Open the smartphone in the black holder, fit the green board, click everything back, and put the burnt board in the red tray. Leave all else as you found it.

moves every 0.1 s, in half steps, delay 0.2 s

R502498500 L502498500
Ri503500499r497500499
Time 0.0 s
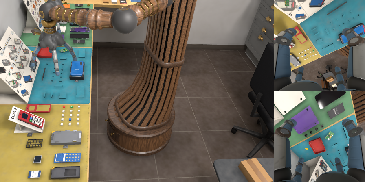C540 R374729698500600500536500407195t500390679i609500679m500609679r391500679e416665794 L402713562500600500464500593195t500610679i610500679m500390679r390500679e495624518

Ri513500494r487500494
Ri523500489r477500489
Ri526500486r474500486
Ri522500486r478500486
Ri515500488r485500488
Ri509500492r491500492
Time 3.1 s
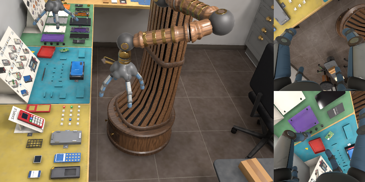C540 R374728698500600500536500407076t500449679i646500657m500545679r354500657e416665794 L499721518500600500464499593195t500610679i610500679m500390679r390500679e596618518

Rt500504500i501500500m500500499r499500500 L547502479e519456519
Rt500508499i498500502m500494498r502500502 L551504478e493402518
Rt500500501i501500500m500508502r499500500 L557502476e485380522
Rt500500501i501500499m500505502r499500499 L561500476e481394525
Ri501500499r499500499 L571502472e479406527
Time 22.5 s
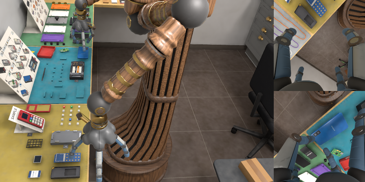C540 R420755691500600499403500475046t500467679i644500660m500533679r354500658e495668762 L477725421500600500491500600195t500610679i610500679m500390679r390500679e541576443

R494494450500464500500t500506498i502500498m500491497r501500501
R494498444500464500500t500510495i500500499m500485493r505500504
R494500440500462500500t500499501i505500496m500501501r499500499
R494500438498462500500t500504499i503500497m500496499r502500502
R494498438498464500500t500494504i507500494m500510506r496500496
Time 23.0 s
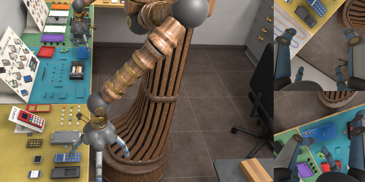C540 R418754677501600500418501443024t500476675i639500664m500520673r358500661e480666760 L477725421500600500491500600195t500610679i610500679m500390679r390500679e541576443

R494498438500464500500t500500501m500500501r499500499
R494500440500464500500t500496502m500507503r497500498
R494500440500464500500t500498501
R494500440498464500500i502500498
R494500438498462500500m500502501e429498464
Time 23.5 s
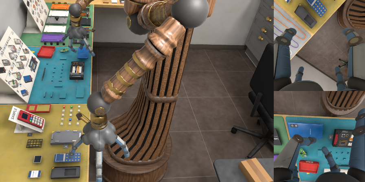C540 R416754660501600500443501418035t500472678i644500659m500526678r354500658e460667754 L477725421500600500491500600195t500610679i610500679m500390679r390500679e541575443

R494498440500462502500e427494460
R494498444500464502500e433494460
R494498450498464500500i503500497
R497498456498464500500
R497498464498464500500
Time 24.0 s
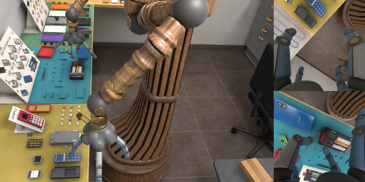C540 R414754643500600501476501403039t500471679i644500660m500530679r354500657e440666743 L477725421500600500491500600195t500610679i610500679m500390679r390500679e541575443

R497500472500464500500
R499500480500472500500
R502500486498480500500
R502498494498490502500
hold
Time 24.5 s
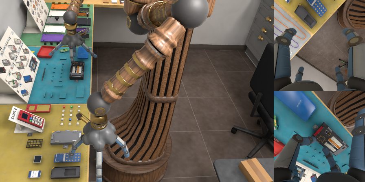C540 R413754634501600501507501400039t500471679i644500660m500530679r354500657e429663735 L477725421500600500491500600195t500610679i610500679m500390679r390500679e541575443

R502500504500500500500
hold
hold
hold
hold
R502508502
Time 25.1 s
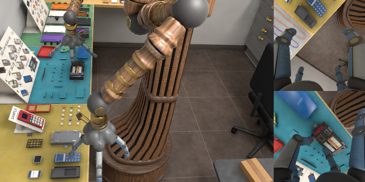C540 R413754634500600501510500400039t500471679i644500660m500530679r354500657e428663735 L477725421500600500491500600195t500610679i610500679m500390679r390500679e541575443

R502520502
R502528502498500500500
R502532502
R502526502
R502516502
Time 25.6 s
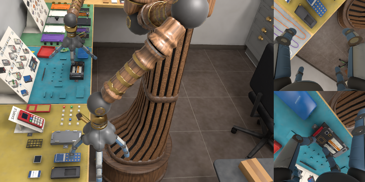C540 R413758634500600500510500400039t500471679i644500660m500530679r354500657e429665734 L477725421500600500491500600195t500610679i610500679m500390679r390500679e541575443

R502508502
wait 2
Rt500502500i502500498m500497500
Rt500505500m500495500
Rm500494500
Rt500505500m500494499
